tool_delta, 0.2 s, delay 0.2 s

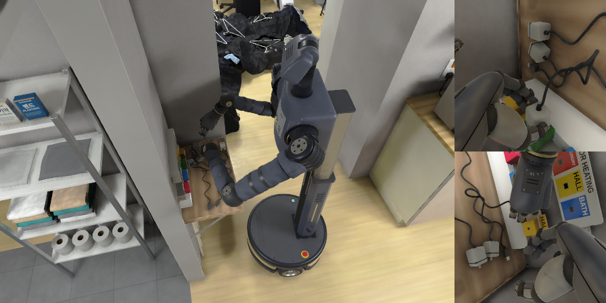R -180 1209 1126, -27 93 26, -69 0 -73, 41, tips 15 19 125, 23 75 125, 6 75 125, -10 40 66, -21 39 60. L -268 1282 984, -71 69 -15, -6 -27 -96, 26, tips 22 -26 124, 23 -70 126, 6 -64 125, -10 -43 56, -22 -42 51. Base. Camera 1385, -5 78 63, 100 6 0

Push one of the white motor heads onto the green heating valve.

R500501501500500500501t500500500i500500501m500500500l500500500 L501499497500500496485t498476493i498515496m499512495r500500500l501501500 B500500500
